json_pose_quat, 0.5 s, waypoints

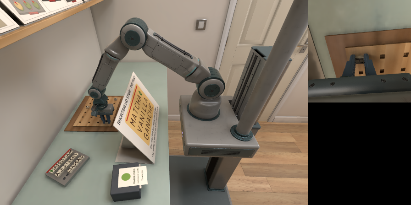R 599 -19 32, 1 -1 -100, 100 1 1, 19. Base. Camera 265 620 710, 6 -77 -64, -100 -5 -3
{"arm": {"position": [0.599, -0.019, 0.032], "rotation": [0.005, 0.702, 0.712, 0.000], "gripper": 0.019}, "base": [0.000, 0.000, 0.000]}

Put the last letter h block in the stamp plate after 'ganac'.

{"arm": {"position": [0.610, 0.022, 0.068], "rotation": [0.005, 0.720, 0.694, 0.001], "gripper": 0.009}}
